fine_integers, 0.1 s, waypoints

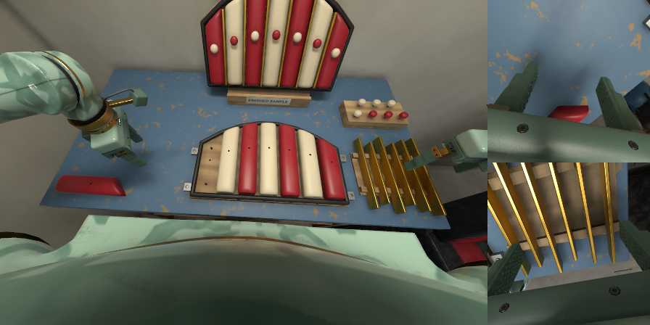R 333 -459 105, 1 0 -100, -1 -100 0, 110. L 346 291 93, 1 -1 -100, -91 -42 0, 68. Base. Head 3 66. Camera 156 3 471, 41 2 -91, 5 -100 0
33317,-45860,10479,31367,-95,99,11000,34574,29134,9264,26460,-16826,196,6806,0,0,0,522,11499

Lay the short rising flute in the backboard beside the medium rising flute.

33317,-45944,10449,31493,-4,-11,11000,28347,42273,8224,22994,-21472,59,6806,4,-6,4,603,11457
